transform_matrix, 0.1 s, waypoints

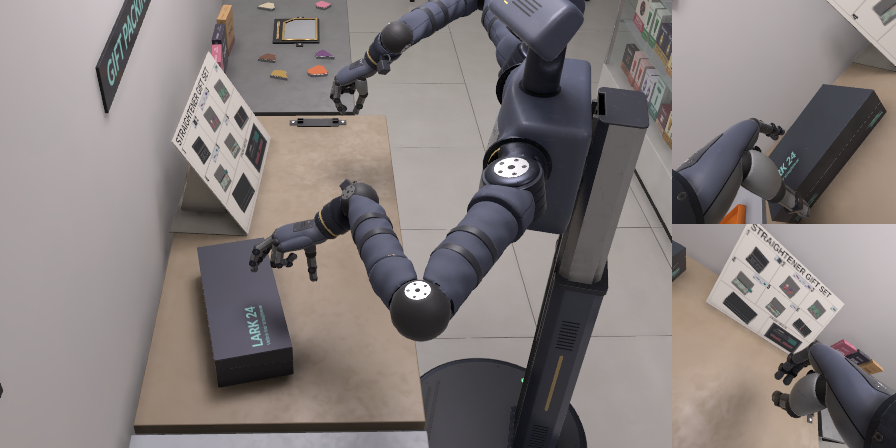R 480 -250 1082, 0 0 -100, 100 9 0, 15, tips 15 32 125, 24 62 126, 6 62 125, -10 41 66, -22 39 59. L 483 306 1040, 18 20 -96, -96 -16 -21, 96, tips 15 12 123, 24 -106 124, 7 -106 126, -10 -41 66, -22 -39 60. Base. Camera 118 1389 2112, 18 -75 -64, -97 -24 1
right matrix: -0.087 0.996 0.003 0.480 0.996 0.087 -0.001 -0.250 -0.001 0.003 -1.000 1.082; gripper: 0.015; thumb: 0.015 0.032 0.125; index: 0.024 0.062 0.126; middle: 0.006 0.062 0.125; ring: -0.010 0.041 0.066; little: -0.022 0.039 0.059
left matrix: 0.200 -0.963 0.181 0.483 -0.966 -0.163 0.199 0.306 -0.162 -0.215 -0.963 1.040; gripper: 0.096; thumb: 0.015 0.012 0.123; index: 0.024 -0.106 0.124; middle: 0.007 -0.106 0.126; ring: -0.010 -0.041 0.066; little: -0.022 -0.039 0.060
base: 0.000 0.000 0.000

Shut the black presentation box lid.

right matrix: -0.083 0.996 0.006 0.481 0.997 0.083 -0.001 -0.250 -0.001 0.006 -1.000 1.082; thumb: 0.015 0.033 0.125; ring: -0.010 0.041 0.065; little: -0.021 0.039 0.059
left matrix: -0.059 -0.998 0.020 0.482 -0.998 0.060 0.017 0.254 -0.018 -0.019 -1.000 1.076; ring: -0.010 -0.040 0.066; little: -0.021 -0.039 0.060
base: 0.000 0.000 -0.001
